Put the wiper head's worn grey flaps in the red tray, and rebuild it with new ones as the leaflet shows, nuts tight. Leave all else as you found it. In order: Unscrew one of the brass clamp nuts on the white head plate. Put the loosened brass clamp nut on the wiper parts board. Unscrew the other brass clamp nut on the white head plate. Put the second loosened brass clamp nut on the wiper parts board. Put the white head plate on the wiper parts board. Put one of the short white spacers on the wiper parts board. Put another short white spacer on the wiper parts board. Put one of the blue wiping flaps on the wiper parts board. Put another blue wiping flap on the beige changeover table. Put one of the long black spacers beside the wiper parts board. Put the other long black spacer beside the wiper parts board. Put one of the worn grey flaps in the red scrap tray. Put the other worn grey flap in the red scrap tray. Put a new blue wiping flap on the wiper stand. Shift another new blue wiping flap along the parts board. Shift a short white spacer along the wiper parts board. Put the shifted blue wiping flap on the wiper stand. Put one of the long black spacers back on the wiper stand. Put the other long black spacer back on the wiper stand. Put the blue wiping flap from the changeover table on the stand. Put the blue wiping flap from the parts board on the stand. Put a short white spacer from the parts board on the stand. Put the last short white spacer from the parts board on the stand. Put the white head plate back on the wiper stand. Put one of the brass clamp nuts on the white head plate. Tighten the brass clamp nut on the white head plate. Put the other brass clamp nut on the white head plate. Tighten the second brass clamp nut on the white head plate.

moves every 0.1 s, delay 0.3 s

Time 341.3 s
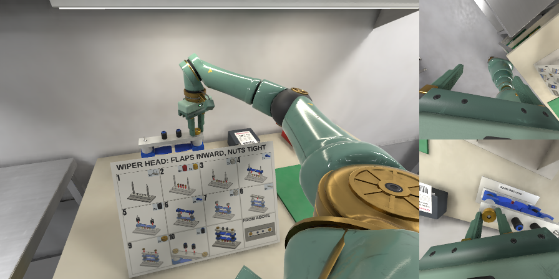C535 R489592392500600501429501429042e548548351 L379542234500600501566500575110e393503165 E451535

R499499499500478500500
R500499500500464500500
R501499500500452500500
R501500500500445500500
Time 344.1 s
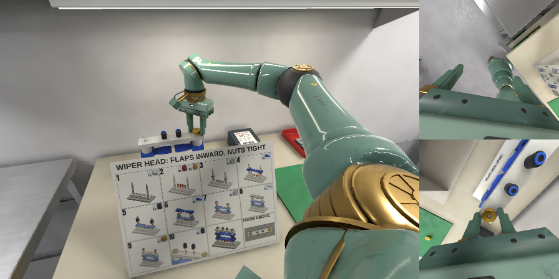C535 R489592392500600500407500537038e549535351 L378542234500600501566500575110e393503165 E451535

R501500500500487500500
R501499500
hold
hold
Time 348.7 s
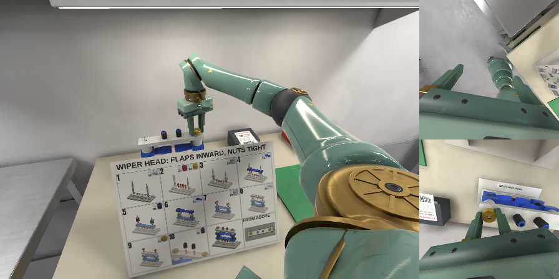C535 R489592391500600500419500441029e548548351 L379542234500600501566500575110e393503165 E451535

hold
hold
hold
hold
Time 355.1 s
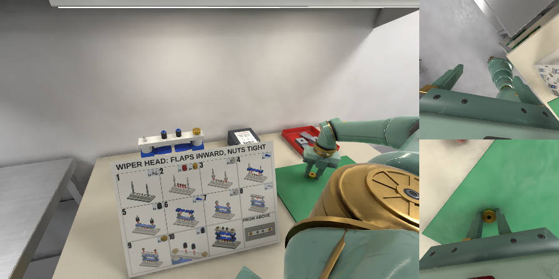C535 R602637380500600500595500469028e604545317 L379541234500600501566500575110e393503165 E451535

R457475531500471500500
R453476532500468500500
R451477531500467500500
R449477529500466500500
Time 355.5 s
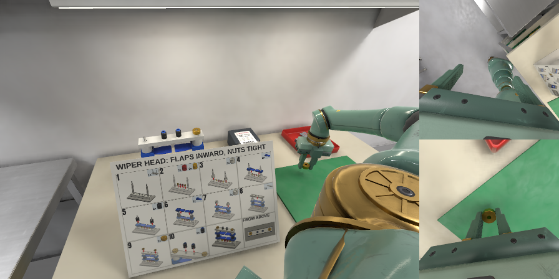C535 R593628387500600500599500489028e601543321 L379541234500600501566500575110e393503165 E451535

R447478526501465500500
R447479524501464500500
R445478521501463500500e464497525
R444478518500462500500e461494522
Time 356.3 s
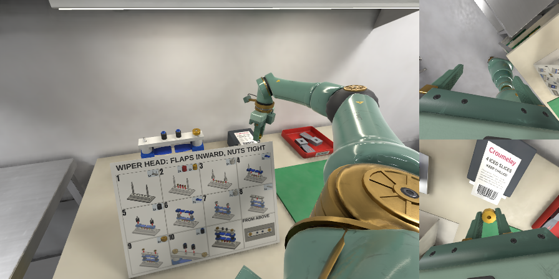C535 R548609410500600500558500581028e574543344 L378542234500600501566500575110e393503165 E451535

R442480498500460500500
R441480495500460501500
R441481491500461501500
R441481487501461500500
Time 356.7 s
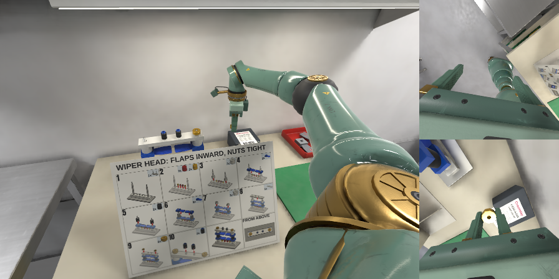C535 R523600414500600500502500600028e556539350 L378542234500600501566500575110e393503165 E451535

R443482483501461500500
R444482480500462500500
R445483476500463501500
R445484473500463501500
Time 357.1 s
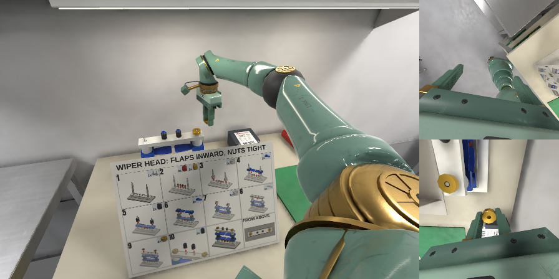C535 R494591409500600500439500579028e535534351 L378542234500600501566500575110e393503165 E451535

R447485471500464500500
R449486469500465500500
R451488467500467500500
R456489469500470501500
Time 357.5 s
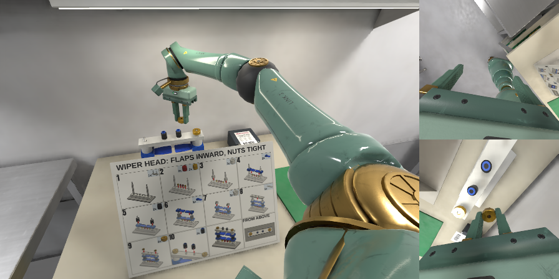C535 R469584399500600500406500534028e520530348 L378542234500600501566500575110e393503165 E451535

R467493475500478501500
R478498482500485500500
R490500491500492500500
hold
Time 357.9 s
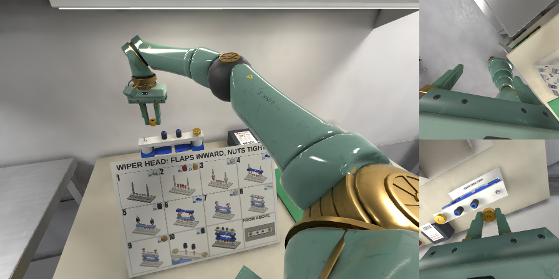C535 R449579386500600500401500488028e507527344 L378542234500600501566500575110e393503165 E451535

hold
hold
R500499499
hold
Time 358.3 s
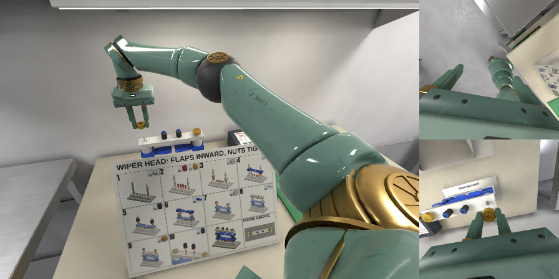C535 R445579383500600500402500478028e505527343 L378542234500600501566500575110e393503165 E451535

hold
hold
hold
hold
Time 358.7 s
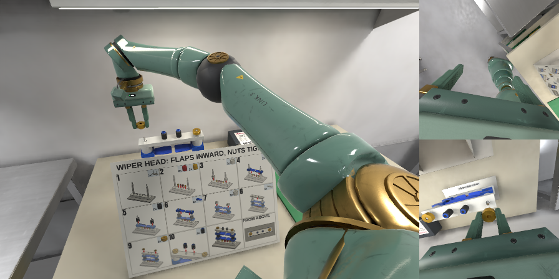C535 R445579383500600500402500478028e505527343 L378542234500600501566500575110e393503165 E451535

R501499500
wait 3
R502508497500499500500
R502516495500498500500
R502518496500498500500
R502515497
R501512498499499500500
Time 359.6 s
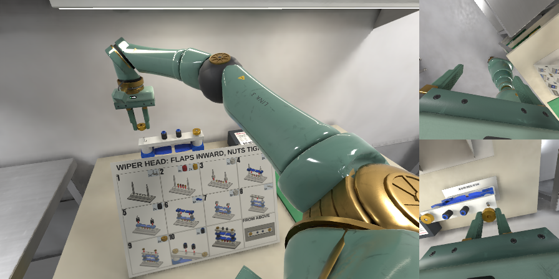C535 R445582382500600501403500477028e506528343 L378542234500600501566500575110e393503165 E451535

R500510499
R500509500
R501508500
R501504500
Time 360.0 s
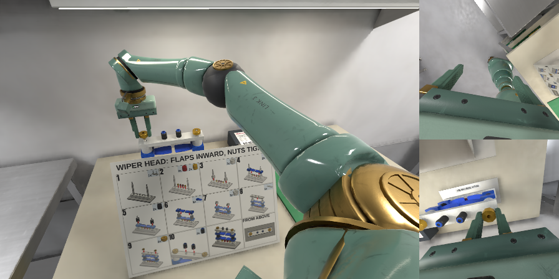C535 R445588381500600500403500475028e508531345 L378542234500600501566500575110e393503165 E451535

hold
hold
R501503500500514500500
R501503500500530500500
R501503500500543500500
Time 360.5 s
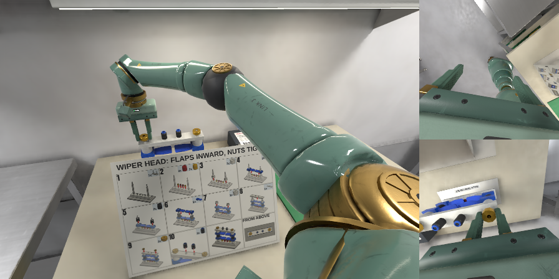C535 R445590381500600500403500475028e507533345 L378542234500600501566500575110e393503165 E451535

R501502500500552500500
R501502500500557499500
R501502500500558499500
R501502500500557499500
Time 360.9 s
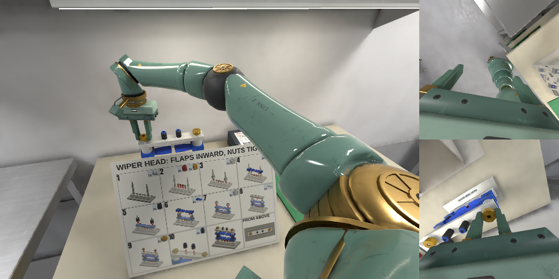C535 R445590381500600500403500524028e508533345 L378542234500600501566500575110e393503165 E451535

R501502499500557499500
R501502499499558499500
R501502499499558499500
R501502499499557499500
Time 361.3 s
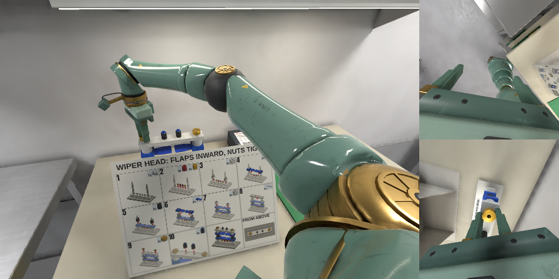C535 R445590381500600500445499584028e508534346 L378542234500600501566500575110e393503165 E451535

R500502499499558499500
R500502499499558499500
R500502499499557500500
R500501500499557500500e498509501
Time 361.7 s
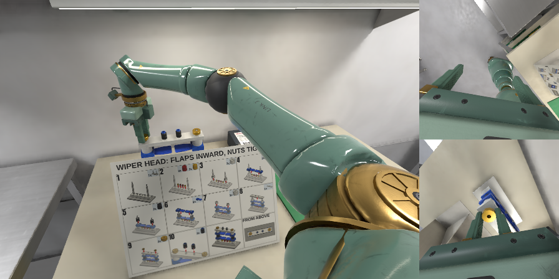C535 R445590381500600501527499596028e509535346 L378542234500600501566500575110e393503165 E451535

R500501500499558500500
R500501500499558500500
R499501500499557500500
R500501500499557500500
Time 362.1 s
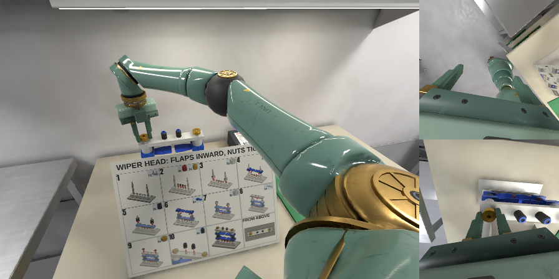C535 R445590381500600501591500542028e509537346 L378542234500600501566500575110e393503165 E451535

R500501501499558500500
R500501501499558500500
R500501501499557500500
R500501501499557500500
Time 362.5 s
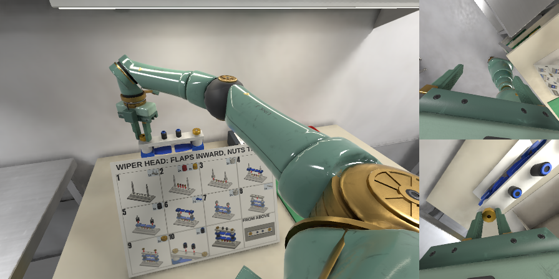C535 R445590381500600501591500459028e508539346 L379542234500600501566500575110e393503165 E451535

R500501501499557500500
R500500501499557500500
R501500501499556500500
R501500501499548500500
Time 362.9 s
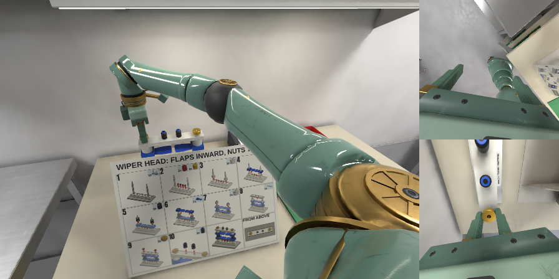C535 R445590381500600501529501404028e508541346 L379542234500600501566500575110e393503165 E451535

R501500501499537500500
R501500501499521500500
R501500501499508500515
R501500501499501500510
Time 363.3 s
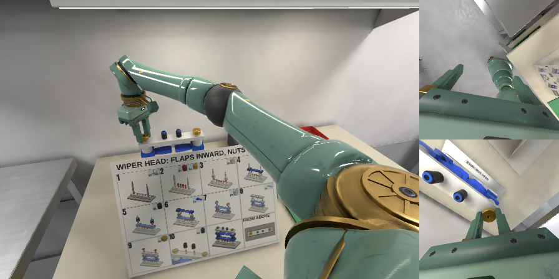C535 R445590381500600501451501413028e508543346 L379542234500600501566500575110e393503165 E451535

hold
hold
R500499499500498500500
R500499499500486500500
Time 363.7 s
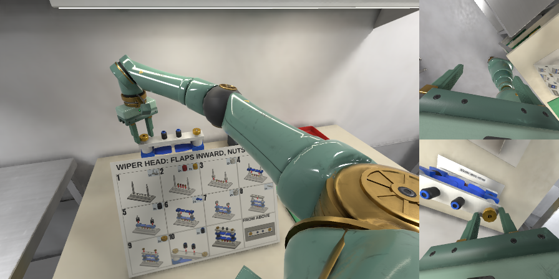C535 R445590381500600500436500423038e508543345 L379542234500600501566500575110e393503165 E451535

R500500499500472500500
R501500500500458501500
R501499500500448501500
R501499499501444501500
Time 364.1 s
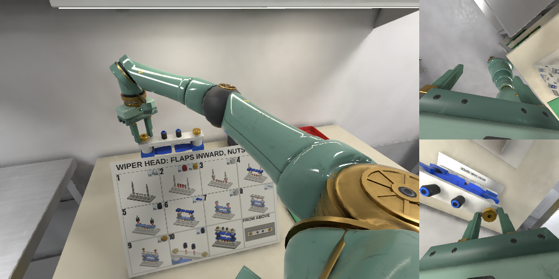C535 R445590381500600500448500415038e507543345 L379542234500600501566500575110e393503165 E451535

R500499499501443500500
R500499499500443500500
R500499500500443500500
R501500500500443501500
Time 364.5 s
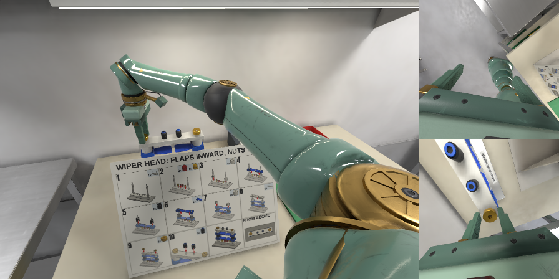C535 R445590381500600500512500401038e508541346 L379542234500600501566500575110e393503165 E451535

R501499499500443501500
R501499499501444501500
R500499499501444500500
R500499500500443500500
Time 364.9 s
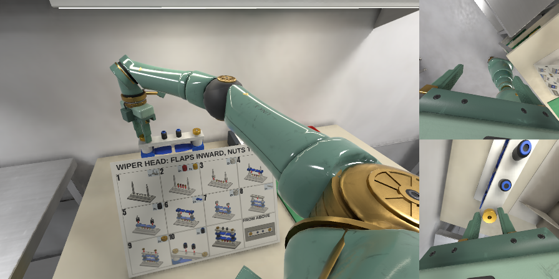C535 R446591381500600500589500454038e508538346 L379542234500600501566500575110e393503165 E451535

R500499500500443501500
R500500500500443501500
R501500500500444500500e500501499
R500499500500443500500
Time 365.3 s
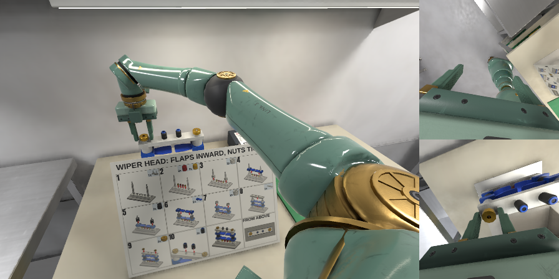C535 R445590381500600500593500537038e509536345 L379542234500600501566500575110e393503165 E451535

R500499500500443501500
R501499500500443501500
R501499499500443501500
R500499499501443501500
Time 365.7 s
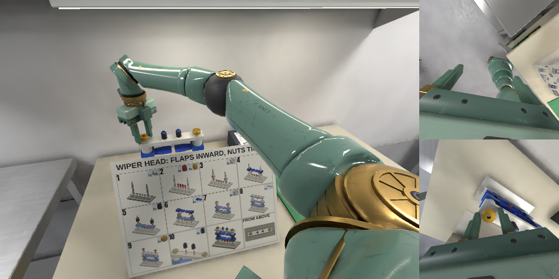C535 R445590381500600500533500594038e508536345 L379542234500600501566500575110e393503165 E451535

R500500500501444500500
R501500500500444500500
R501499500500443500500
R501499500500443501500
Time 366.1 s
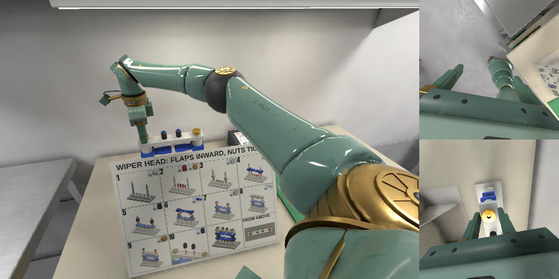C535 R445590381500600500460500591038e508534345 L379542234500600501566500575110e393503165 E451535

R500499499500445500500
R500499500500453500500
R500499500500464500500
R501500500500480500500
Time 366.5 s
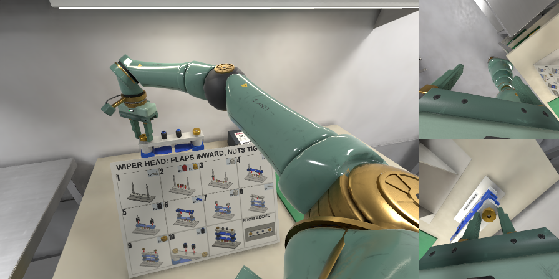C535 R445590381500600500404500529038e508533345 L379542234500600501566500575110e393503165 E451535

R501500499500493500500
hold
hold
R500499500
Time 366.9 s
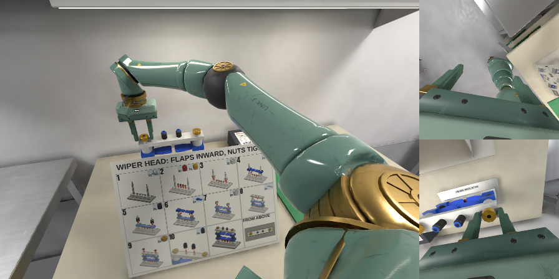C535 R445590381500600500403500475038e508532345 L379542234500600501566500575110e393503165 E451535

hold
hold
R501499500500500500462
hold
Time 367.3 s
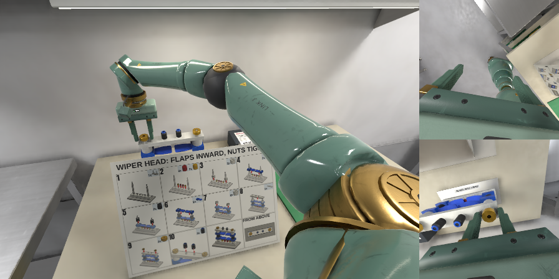C535 R445590381500600500403500475038e508532345 L379542234500600501566500575110e393503165 E451535

hold
hold
R501500499500503500500
R501500499500515500500
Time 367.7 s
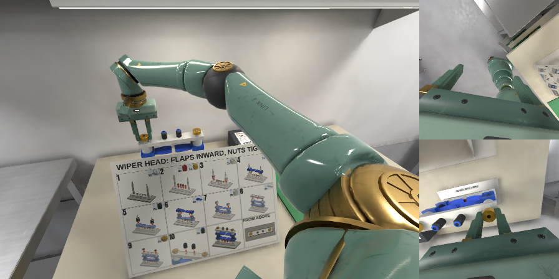C535 R445590381500600500403500475028e508532345 L379542234500600501566500575110e393503165 E451535

R501500500500529500500
R501500500500542500500
R501500500500552500500
R500500500500556500500
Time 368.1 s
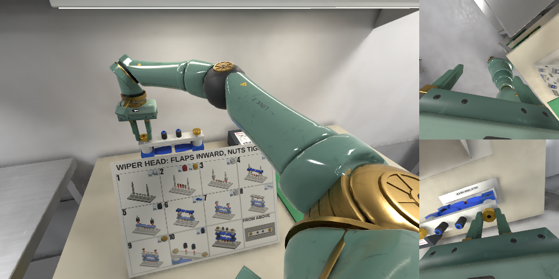C535 R445590381500600500400500490028e508532345 L379542234500600501566500575110e393503165 E451535

R500500500500556500500
R500500500499556500500
R500500500499557499500
R500500500499557499500
